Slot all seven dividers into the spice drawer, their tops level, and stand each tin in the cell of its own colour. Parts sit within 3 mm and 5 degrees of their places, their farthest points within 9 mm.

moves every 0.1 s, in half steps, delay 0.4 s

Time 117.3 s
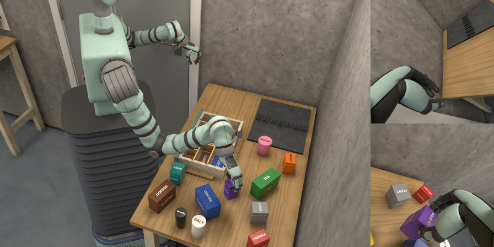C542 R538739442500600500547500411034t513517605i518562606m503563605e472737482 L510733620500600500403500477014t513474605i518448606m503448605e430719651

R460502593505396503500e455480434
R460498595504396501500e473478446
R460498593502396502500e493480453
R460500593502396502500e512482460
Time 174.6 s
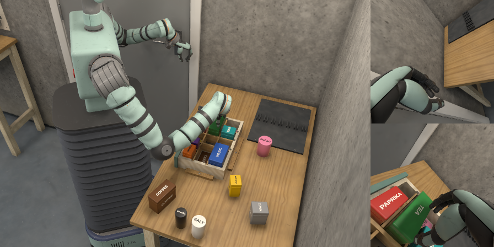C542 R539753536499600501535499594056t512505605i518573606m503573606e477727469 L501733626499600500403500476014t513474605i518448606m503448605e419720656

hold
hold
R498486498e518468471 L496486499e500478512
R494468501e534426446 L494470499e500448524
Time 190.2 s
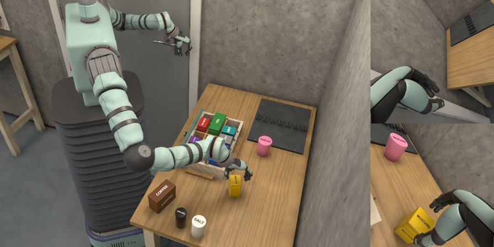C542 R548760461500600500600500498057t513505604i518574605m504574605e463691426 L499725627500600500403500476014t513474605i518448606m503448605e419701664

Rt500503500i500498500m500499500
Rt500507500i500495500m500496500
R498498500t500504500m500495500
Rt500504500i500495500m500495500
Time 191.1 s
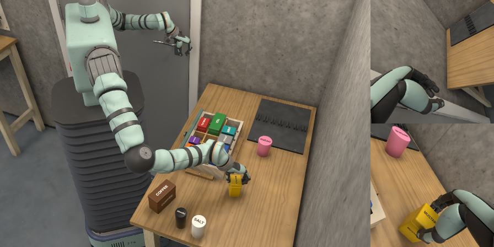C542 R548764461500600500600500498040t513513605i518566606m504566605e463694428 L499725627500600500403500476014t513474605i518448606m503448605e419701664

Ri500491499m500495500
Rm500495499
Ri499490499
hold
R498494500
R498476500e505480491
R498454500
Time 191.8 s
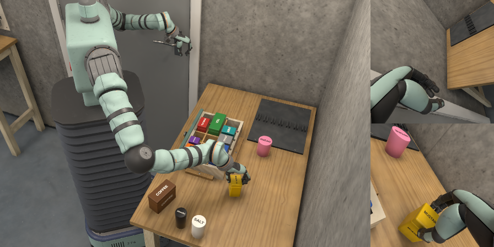C542 R548764461500600500600500498038t513515604i518565605m503565605e463694428 L499725627500600500403500476014t513474605i518448606m503448605e419701664

R498432500
R496418503
R490418516
R481426533500494500500
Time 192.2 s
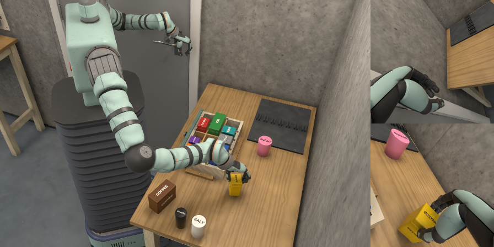C542 R548761461500600500600500498038t513514605i517564606m503565605e464692427 L499725627500600500403500476014t513474605i518448606m503448605e419701664

R469450558500468500500
R459474573500440502500
R461488571500420502500
R467496562500408500500
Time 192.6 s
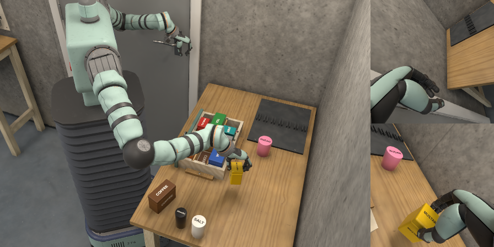C542 R547747463500600500600500498038t513514605i517564606m503565605e464683423 L499725627500600500403500476014t513474605i518448606m503448605e419701664

R471498557502402500500
R472498555502402502500e528500514
R472496555502402502500e530528524
R469496558502402500500
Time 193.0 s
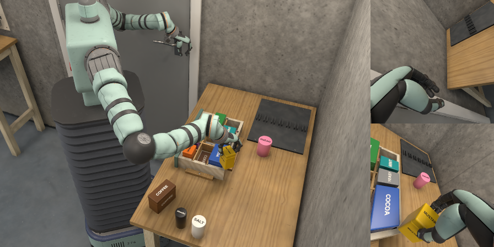C542 R538740479499600499589501546038t513514605i517564606m503565605e465675421 L499725627500600500403500476014t513474605i518448606m503448605e419701664

R469496558502402500500
R469498558502402502500
R471498557502402502500
R471498557500402500500
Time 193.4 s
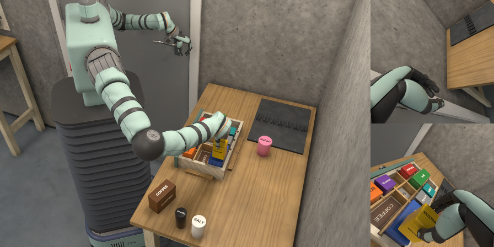C542 R533740489499600499542501591038t513514605i517564606m503565605e471675424 L499725627500600500403500476014t513474605i518448606m503448605e419701664

R471498559500402500500
R469498560500404500500
R462496569500416500500
R458496578500434500500
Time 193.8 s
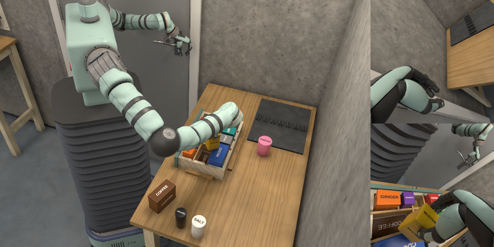C542 R527740501500600500469500595038t513514605i517564606m503565605e482683434 L499725627500600500403500476014t513474605i518448606m503448605e419701664

R464498566500462500500
R473498547
R483496523
hold
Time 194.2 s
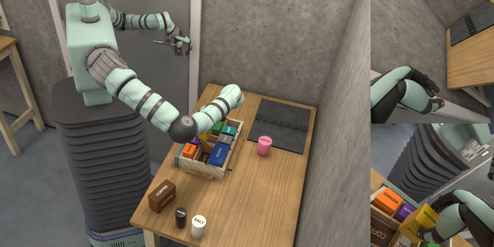C542 R519740517500600500412500547038t513514605i517564606m503565605e495686451 L499725627500600500403500476014t513474605i518448606m503448605e419701664

hold
R500498498
hold
R498506500498500500500
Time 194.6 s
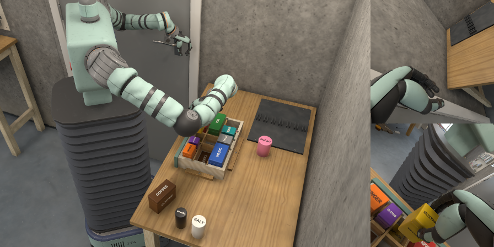C542 R514740526500600500407500537038t513514605i517564606m503565605e499688460 L499725627500600500403500476014t513474605i518448606m503448605e419701664

R498516500
R498522500498500500500
R500528500498500502500
R500536500
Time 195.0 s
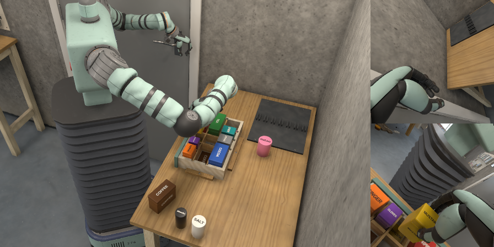C542 R514740526500600500407500537038t513514605i517564606m503565605e499688460 L499725627500600500403500476014t513474605i518448606m503448605e419701664

R498542500
R498546498
R498546498
R498540500
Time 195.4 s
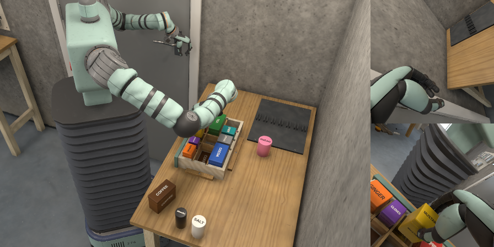C542 R514747526498600498407499537038t513514605i517564606m503565605e498691462 L499725627500600500403500476014t513474605i518448606m503448605e419701664

R498532500
R498516498
R498502498
hold
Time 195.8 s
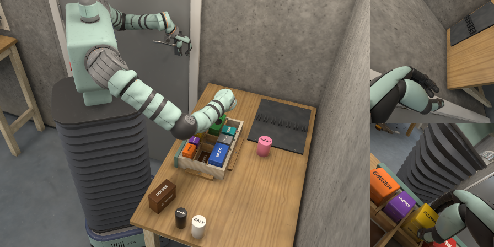C542 R514758526498600498407499537038t513514605i517564606m503565605e496696465 L499725627500600500403500476014t513474605i518448606m503448605e419701664

hold
R498498498
R498502498498500500500t500511498i500493499m500497500
R498500500t500504500i500498500m500499500
Rt500499500i500501500m500501500
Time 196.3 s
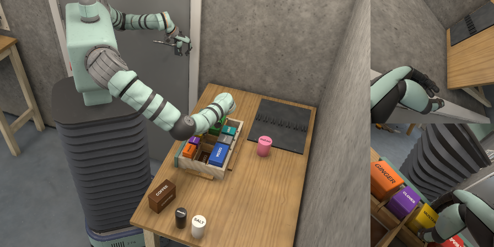C542 R514762526498600498407499537038t513514605i517564606m503565605e495699467 L499725627500600500403500476014t513474605i518448606m503448605e419701664

Rt500499500i500501500m500501500
R498492498t500498500i500502500m500502500
R498472498t500498500i500502500m500503500
R497452494t500498500i500503500
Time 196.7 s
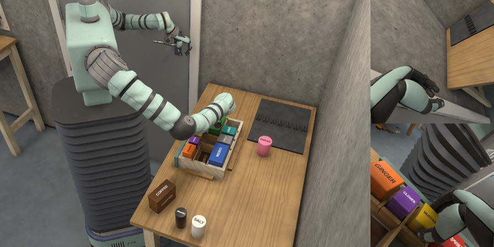C542 R514762526498600497407499537038t513514605i517564606m503565605e495699467 L499725627500600500403500476014t513474605i518448606m503448605e419701664

R485452466502498500500t500492500i500508500m500508500
R470460436502492500500t500488500i500512500m500512500
R458476415500476500500t500484500i500516500m500517500
R453492404500462500500t500482498i500513499m500518499
R450498401500452502500t500482495i500517495m500518496
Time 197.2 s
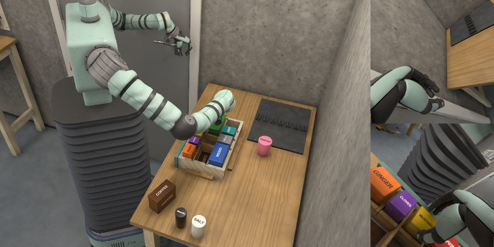C542 R514757526498600497407499537044t512511605i517567606m503568605e496696465 L499725627500600500403500476014t513474605i518448606m503448605e419701664

R450498401500446502500t500483492i500514493m500518492
R452498402500444502500t502482489i500520488m501516490
R452498400500442500500t500487491i500515490
R450498401500442500500i500511491m500507494
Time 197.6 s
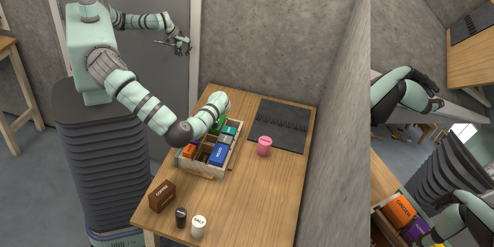C542 R506751509500600498402500521077t512495605i518585606m503585605e491691449 L499725627500600500403500476014t513474605i518448606m503448605e419701664

R450498401498442502500t499497497m500503497
R450500401498442502500m500502499e443478448
R450500401500444502500t500499499
R450504401500452502500
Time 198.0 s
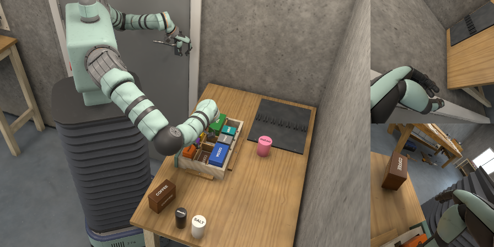C542 R495751487501600499402501479081t514475595i517602597m504604596e483685436 L499725627500600500403500476014t513474605i518448606m503448605e419701664

R455508408498460500500
R465518433498474500500
R477524457498490500500
R489516480
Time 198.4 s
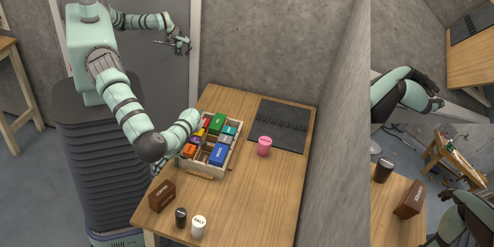C542 R485752465500600500420500440081t513472592i517607592m504608593e470679424 L499725627500600500403500476014t513474605i518448606m503448605e419702664

hold
R500498500500498500500
hold
hold
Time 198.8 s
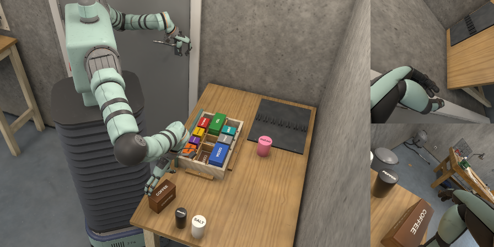C542 R477756450500600500434500425081t513472592i517607592m504608594e459674418 L499725627500600500403500476014t513474605i518448606m503448605e419702664

R498512500
R500530500t500502502i500497502m500497502
R500534502t500505504i500495504m500494504
R498528500i500495504
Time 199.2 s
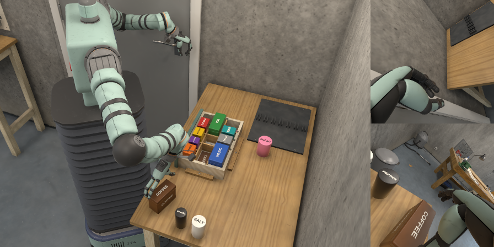C542 R477757449500600500435500424081t513472592i517607592m504608594e458674418 L499725627500600500403500476014t513474605i518448606m503448605e419702664

R496516501i500495504m500495504
Ri500495503m500496503
hold
Rt500502501i500495503m500495503
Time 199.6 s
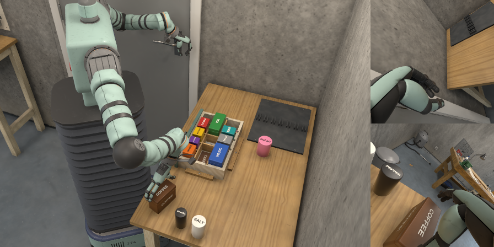C542 R477762449500600500435500424081t513473593i517605594m504605595e458679419 L499725627500600500403500476014t513474605i518448606m503448605e419702664

Rt500503502m500495503
Rt500503502i500496502m500495503
Rt500503502i500501499m500495503
Rt500500499i501500500m499500500
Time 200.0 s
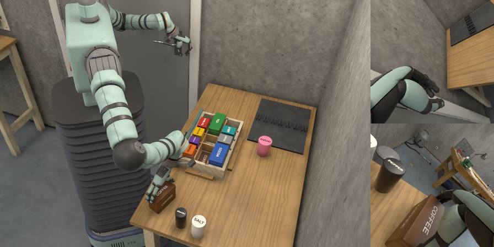C542 R477765449500600500435500424081t513477596i517600598m504600599e458681419 L499725627500600500403500476014t513474605i518448606m503448605e419702664

Rt500509503i500495502m500497500
Rt500518506i500487504m500494500
Rt501525507i499483505m500490501
Rt501524507
